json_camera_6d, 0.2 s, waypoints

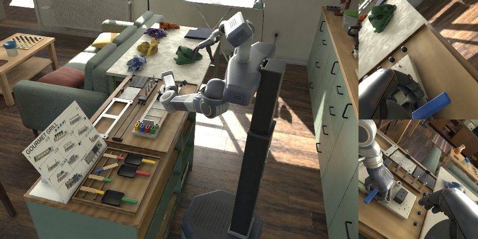R 147 -378 2025, -2 82 58, -97 -16 20, 96, tips 15 -12 123, 21 106 124, 4 106 125, -13 107 122, -28 104 102. L -36 -144 2113, -5 81 58, -24 56 -79, 44, tips 15 -17 124, 24 -77 126, 7 -76 125, -10 -40 65, -22 -40 58. Base. Camera 1154, 3 -82 -58
{"right": {"position": [0.147, -0.378, 2.025], "rotation": [-0.254, 0.552, -0.794, -0.967, -0.164, 0.196], "gripper": 0.096, "thumb": [0.015, -0.012, 0.123], "index": [0.021, 0.106, 0.124], "middle": [0.004, 0.106, 0.125], "ring": [-0.013, 0.107, 0.122], "little": [-0.028, 0.104, 0.102]}, "left": {"position": [-0.036, -0.144, 2.113], "rotation": [0.969, 0.180, -0.170, -0.243, 0.557, -0.794], "gripper": 0.044, "thumb": [0.015, -0.017, 0.124], "index": [0.024, -0.077, 0.126], "middle": [0.007, -0.076, 0.125], "ring": [-0.010, -0.040, 0.065], "little": [-0.022, -0.040, 0.058]}, "base": [0.000, 0.000, 0.000]}

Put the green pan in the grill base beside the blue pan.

{"right": {"position": [0.147, -0.378, 2.025], "rotation": [-0.254, 0.552, -0.794, -0.967, -0.164, 0.196], "gripper": 0.096, "thumb": [0.015, -0.012, 0.123], "index": [0.021, 0.106, 0.124], "middle": [0.004, 0.106, 0.125], "ring": [-0.013, 0.107, 0.122], "little": [-0.028, 0.104, 0.102]}, "left": {"position": [-0.037, -0.160, 2.096], "rotation": [0.969, 0.181, -0.169, -0.243, 0.557, -0.794], "gripper": 0.044, "thumb": [0.015, -0.016, 0.124], "index": [0.024, -0.076, 0.125], "middle": [0.007, -0.076, 0.125], "ring": [-0.010, -0.040, 0.066], "little": [-0.022, -0.040, 0.058]}, "base": [0.000, 0.000, 0.000]}
